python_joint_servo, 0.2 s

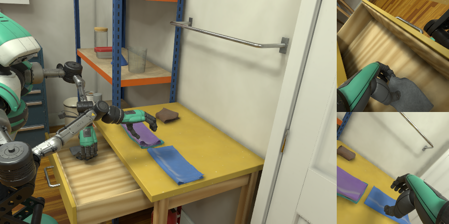R joints 75 67 -59 120 37 -49 52, 608 -200 984, 48 11 -87, 85 18 50, 51, tips 15 14 125, 21 79 125, 4 79 125, -13 80 122, -27 82 109. L joints 98 35 -103 118 79 -65 2, 370 30 778, -4 40 -91, -11 91 40, 38, tips 15 -20 124, 21 -74 125, 4 -74 125, -12 -74 122, -28 -76 109. Torso joints 183. Base. Camera 385 -1254 1515, 27 89 -38, 96 -26 7
right.servo_j([1.301, 1.176, -1.027, 2.095, 0.651, -0.860, 0.901])
right.gripper.move(0.051)
right.move_thumb(0.015, 0.014, 0.125)
right.move_index(0.021, 0.079, 0.125)
right.move_middle(0.004, 0.079, 0.125)
right.move_ring(-0.013, 0.080, 0.122)
right.move_little(-0.027, 0.082, 0.109)
left.servo_j([1.703, 0.607, -1.797, 2.059, 1.380, -1.136, 0.030])
left.gripper.move(0.038)
left.move_thumb(0.015, -0.020, 0.124)
left.move_index(0.021, -0.074, 0.125)
left.move_middle(0.004, -0.074, 0.125)
left.move_ring(-0.012, -0.074, 0.122)
left.move_little(-0.028, -0.076, 0.109)
torso.move(0.183)
base.move(0.000, 0.000, 0.000)

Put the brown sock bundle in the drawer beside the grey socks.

right.move_thumb(0.015, 0.013, 0.125)
right.move_index(0.021, 0.080, 0.125)
left.servo_j([1.702, 0.607, -1.795, 2.057, 1.383, -1.133, 0.027])
left.gripper.move(0.040)
left.move_thumb(0.015, -0.018, 0.124)
left.move_index(0.021, -0.076, 0.125)
left.move_middle(0.004, -0.076, 0.126)
left.move_ring(-0.012, -0.077, 0.122)
left.move_little(-0.028, -0.079, 0.109)
